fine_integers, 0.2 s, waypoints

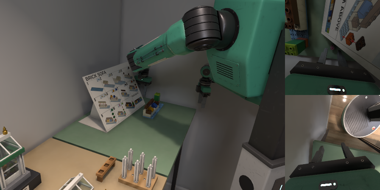R 444 -120 83, -1 -1 -100, -94 35 1, 60. L 741 150 54, 0 0 -100, 72 69 0, 34. Base. Camera -521 694 608, 85 -37 -38, -37 -93 7
44381,-11990,8280,17891,-25680,12,5990,74088,14982,5422,12305,28853,-14,3359,0,0,0

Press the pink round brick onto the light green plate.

44423,-11909,8297,17892,-25683,11,5990,74095,15011,5409,12302,28852,-24,3359,3,-2,-1
